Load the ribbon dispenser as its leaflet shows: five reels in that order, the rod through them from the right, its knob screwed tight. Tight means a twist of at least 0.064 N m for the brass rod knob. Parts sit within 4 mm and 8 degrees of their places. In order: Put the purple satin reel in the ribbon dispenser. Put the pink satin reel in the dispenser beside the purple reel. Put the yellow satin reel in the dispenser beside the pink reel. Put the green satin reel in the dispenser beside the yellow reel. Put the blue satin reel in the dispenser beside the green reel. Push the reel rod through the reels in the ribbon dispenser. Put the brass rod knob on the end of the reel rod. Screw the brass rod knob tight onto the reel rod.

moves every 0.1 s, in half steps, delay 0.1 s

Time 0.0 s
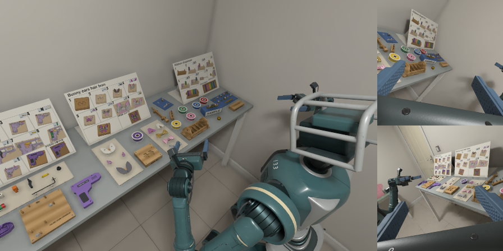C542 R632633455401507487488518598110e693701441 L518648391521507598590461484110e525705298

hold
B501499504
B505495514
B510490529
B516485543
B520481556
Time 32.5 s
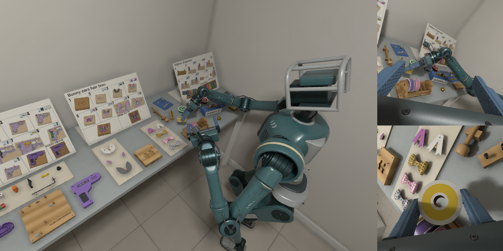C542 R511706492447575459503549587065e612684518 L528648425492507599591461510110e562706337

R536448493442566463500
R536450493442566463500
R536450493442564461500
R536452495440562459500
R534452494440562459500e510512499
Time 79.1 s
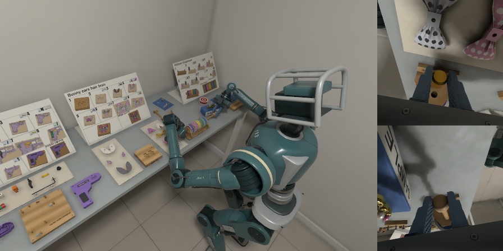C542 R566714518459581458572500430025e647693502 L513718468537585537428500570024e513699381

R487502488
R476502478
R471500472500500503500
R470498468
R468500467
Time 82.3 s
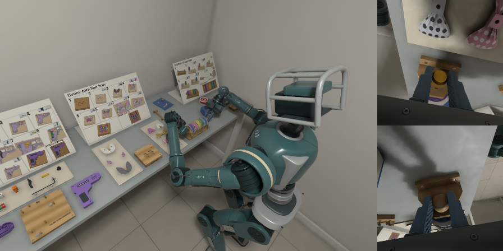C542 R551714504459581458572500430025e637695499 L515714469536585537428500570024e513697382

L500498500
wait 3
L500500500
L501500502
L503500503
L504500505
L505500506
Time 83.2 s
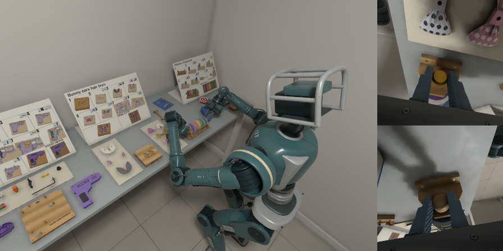C542 R551714504459581458572500430025e637695499 L515714470537585537428500570024e513697383

L505500506e509502511
L505500506
L505500506
L504500505
hold
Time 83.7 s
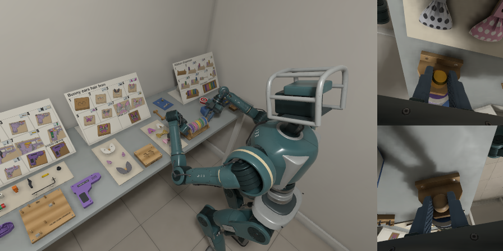C542 R551714504459581458572500430025e637695499 L516714471537585537429500570024e515698384

hold
R497500497496500498500 L500500503521500521500
R497500497493500495500 L498500504544498544500
R498500494492500494500 L498500504556498555500
R498498494492500494500 L498498504556500555500
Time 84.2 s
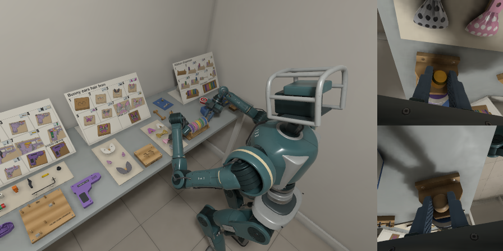C542 R551714504461581456572497430025e636695499 L516714472524584549430480568025e515701378

R499498496491500492500 L498498504556500555500
R499500496496500498510 L498496504548500546510
R496502498522500526508e536526487 L500498503512500511509
R495504504552500553500 L500504500471500472500
R497502505568500568500 L503504500450502451500
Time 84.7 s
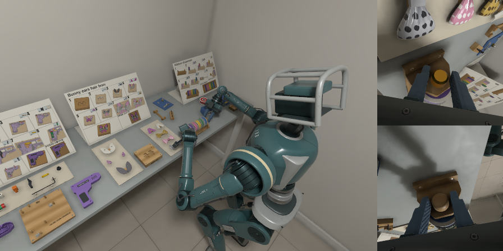C542 R550714503459581457572499430033e637695498 L516714472496563578447433552033e521710361

R498498507570500574500 L505504496444502445500
R495496507571500576500 L505502496444502445500
R497494505562500565486 L503500497451502453486
R500498503514500517500 L500500500488502489500
R503504500462500462500 L496500501528500529500
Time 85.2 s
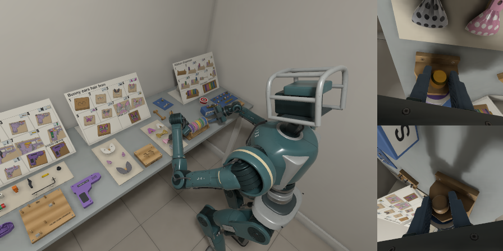C542 R550714505415553500547575454026e664708484 L517714472531585543429491570026e515699382

R504506499435500432500 L494500502550498552500
R506506498429500424492 L494498502557498556493
R507504496429502424500 L494498502557500556500
R507502496438502435510 L494496502548500549510
R503500500486500483508e473492505 L497500500511500512508
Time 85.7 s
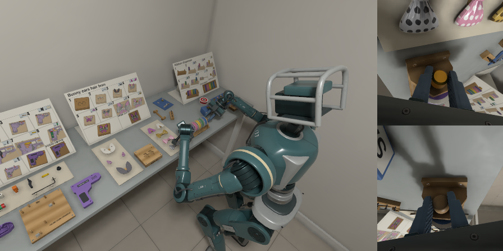C542 R551715504449579466571516431025e643698497 L516714473501569572442441557025e519708365

R498500504537500537500 L500502497472500474500
R495500504566500567500 L504500499451500450500
R494496505573500575500 L505500496444502445500
R493494504571500576500 L503502495444502445500
R496492501562500565485 L503500495451502453486
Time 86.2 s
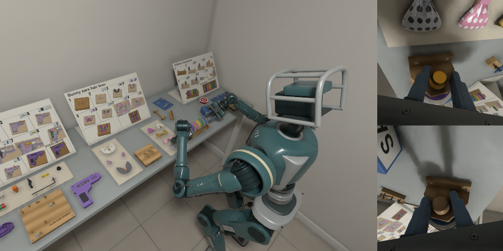C542 R550715505431571485563549439033e655703492 L516714473516580558433466566033e516704374

R500496500514500517500 L503500497488500489500
R502504499462500462500 L498500501529500530500
R503506497434500433500 L495500504552498550500
R505504496430502426492 L495498504556500555492
R506504495430502426500 L495496504556500555500
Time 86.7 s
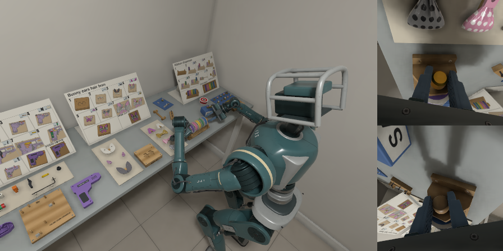C542 R550714505430570485562550439025e655704492 L516714472516580558433466566025e515703374

R506500495438502435510 L497496503548500549510
R502500499487502485508e474492504 L500498500512500511508
R497500503540502540500 L503502497471500470500
R497500505566500570500 L504502499448500450500
R495496507570500574500 L505502496443502446500
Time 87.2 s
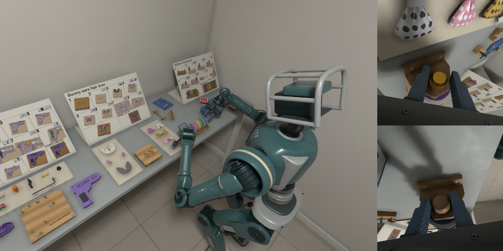C542 R551715504450580466571515431033e643698497 L516714473501569573442441556033e518708365

R494494505571500573500 L505502496444502445500
R497494503564500564486 L505500496452502451486
R500498500516500518500 L502500499487500488500
R502504499463500463500 L497500503528500529500
R503506497432500432500 L494500502552498550500
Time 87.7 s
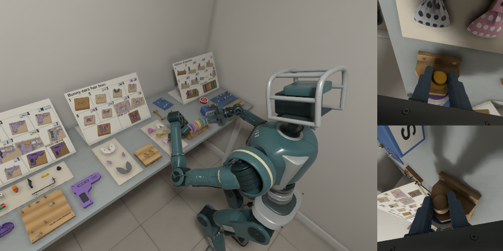C542 R550714505415553500547575454025e665708485 L517714472531585542429491570025e514698382

R506504495430500426492 L494498502556500555493
R507504496429500424500 L495496504556500555500
R507500496439502436510 L497496503546500547510
R503500500487502485509e476492503 L500498500511500512508
R497500503538502538500 L503502497471500472500
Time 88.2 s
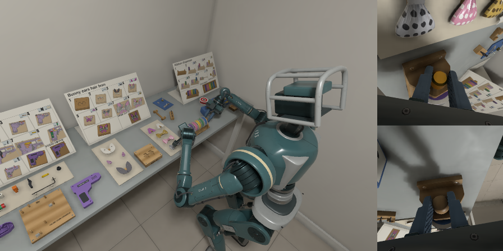C542 R551714504461580455572496431031e638695499 L516714473494562578449431551030e520709361

R497500505566502567500 L504500499450502448500
R494496505570500574500 L505502496444502445500
R493494504571498576500 L503502495444502445500
R497494503562500565485 L505500496452502454486
R500498500516500515500 L502500499488500489500
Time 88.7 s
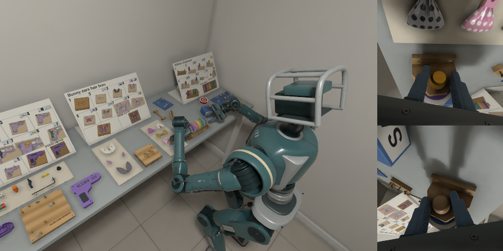C542 R550714505421562494555564447033e661706488 L516714472524584549431479569033e514700378

R502504499464500462500 L498500501528498529500
R503506497434500430500 L495500504552498550500e518548420
R506504495426502424492 L495498504557500556493
R506504495427502425500 L495496504556500555504
R506500495434502430500 L497494503552500550500
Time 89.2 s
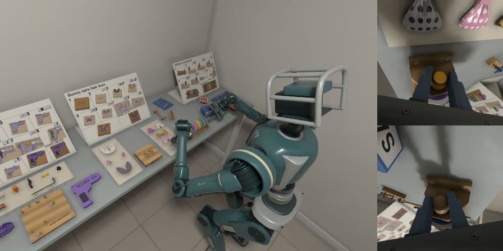C542 R551715504445578471570524432025e643698497 L516714473504573569440447560025e518707365

R505498496459500456500 L498494501533500532500
R503498497486500483500 L500496500513502512500
R503500500
R501502502500500500500 L500500500500500500500
hold
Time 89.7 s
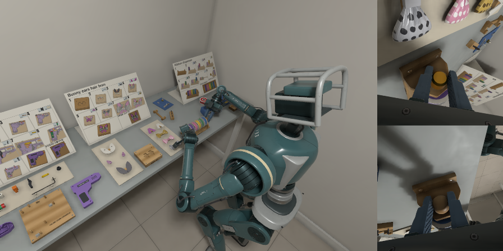C542 R551714503466580451571488431025e634693500 L516713473492557582453426547025e521711359

hold
hold
R497502503528500529510e545528488 L500504500477500477510
R495502504558500558508 L500506497456500456508
R497498505570500572500 L505502496446500447500
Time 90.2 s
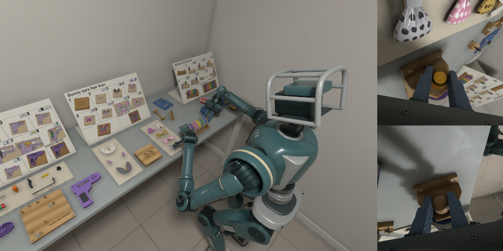C542 R551715504460580456572497430029e637695499 L515714473495562578449431551026e520710361

R494494505571500573500 L506502495444502445500
R493494504570500574500e604554428 L505502496444502445500
R496494501562500565486 L505500496451502453486
R500496500514500517500 L502498499488500489500
R502504499462500462500 L498500501529500530500
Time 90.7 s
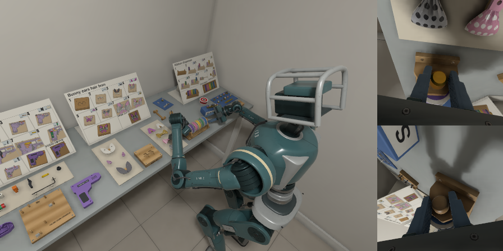C542 R550714505415553501547575454026e665708484 L517714472531585542429491570026e514698382

R502506496434500433500 L494500502552498550500
R505504496427500425492 L495498504556500555493
R506502495427500425500 L495496504556500555504
R506500495438502435510 L497496503549500547510
R503500497487502485508 L500498500512500511508
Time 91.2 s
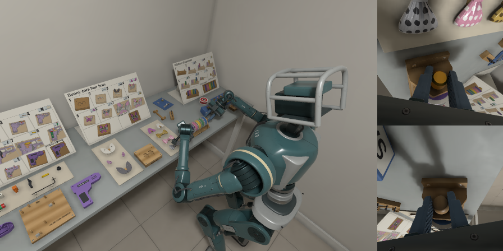C542 R551715504455580461572506431025e638695499 L516714473498566575445436554029e519709361

R498502504538502538500 L503502497471502472500
R498500507568500568500e611554459 L504502499448502450500
R494496505573500575500 L505502496443500444500
R493494504571500573500 L505502496444500445500
R497492503562500565485 L505500496451502453486
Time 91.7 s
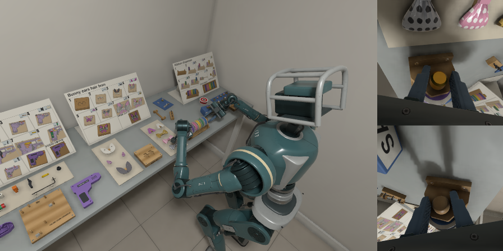C542 R550715505430570486562549439033e655703492 L516714473516580558433466566033e515703374

R500496500514500517500 L502500499488502489500
R502504499463500463500 L497498503529500528500
R503506497435500432500 L496500501552498550500
R506504495429500424492 L495498504557498556493
R507504496427502425500 L495496504556500555504
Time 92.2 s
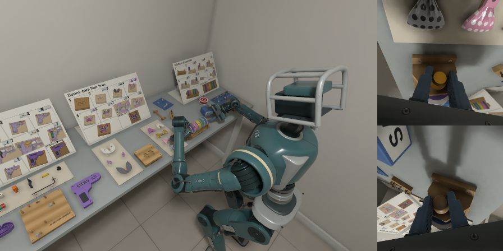C542 R550714505430570486562550440025e655704492 L516714473516580557433466566025e515703374

R506500495438502435510 L497494503548500549510
R502500499487500485508 L497498500511500512508
R497500503538500538500 L503504497471502470500
R497502505565502568500e611554459 L503502497450502448500
R495496504573500575500 L506502498444502445500
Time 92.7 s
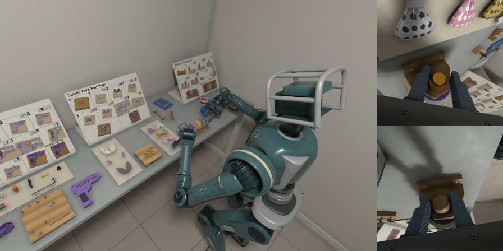C542 R551715504451580466571514431033e643697498 L515714473501569573443441557033e518707365

R494494505573500575500 L505500496443500446500
R497492503562500565485 L505498496450500451486
R500498500513500515500 L502500499488500489500
R502504499462500462500 L497500503531500529500
R503506497435500432500 L494500502552500550500
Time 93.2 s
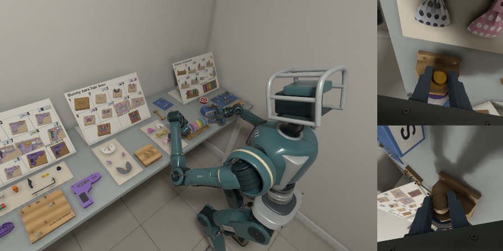C542 R550714505415553500547575454025e665707485 L517714472531585542429491570025e513698382

R505504496430502426500 L495498504556500555493
R507504496429502424492 L495498504556500555500
R507500496438500435510 L497496503548500549510
R503500500484500485508 L498500501511500512508
R497500503537502539500e564534479 L502502499472502471500
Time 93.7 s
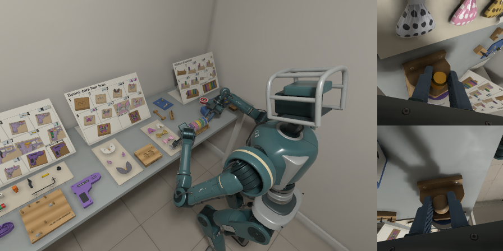C542 R551715504459581457572500431027e638695499 L515714473495563577448432552030e519708361

R498502504568502568500 L503500497450502448500
R495496504573500575500 L506502495443502444500
R494494505573500575500 L506502495441500445500
R495494504562500565485 L505500496452500454486
R500498500516500518500 L502498499488500489500
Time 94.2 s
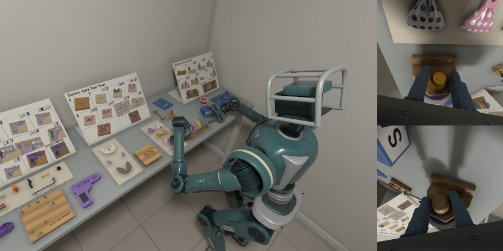C542 R550714505422562494555564446033e661705489 L516714472524584549430479569033e513700378

R502504499462500462500 L497500503529500530500
R503506497435500432500 L494500502552500550500
R506504495430500426492 L495498504556500555493
R507504496430502426500 L495498504554500553504
R507500496438502435510 L497496503549500547510
